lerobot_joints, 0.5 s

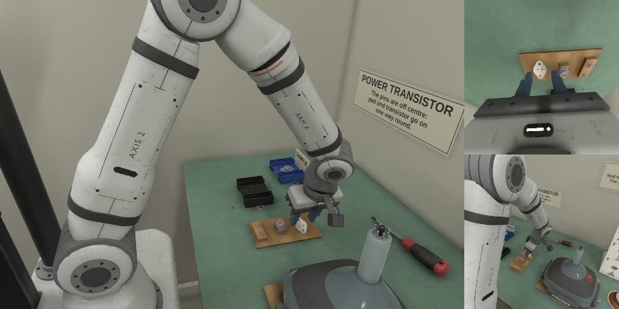R joints -5 22 122 34 40 68, 490 116 806, 0 35 -94, -100 0 0, 40. Torso joints 363. Camera 189 -386 1285, 21 86 -47, 97 -24 -1
{"j1.pos": -4.9, "j2.pos": 21.8, "j3.pos": 122.0, "j4.pos": 33.6, "j5.pos": 39.7, "j6.pos": 67.8, "grip.pos": 36, "t1.pos": 363.5}

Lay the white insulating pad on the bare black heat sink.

{"j1.pos": -5.5, "j2.pos": 24.3, "j3.pos": 122.2, "j4.pos": 36.0, "j5.pos": 36.8, "j6.pos": 66.8, "grip.pos": 36, "t1.pos": 363.5}
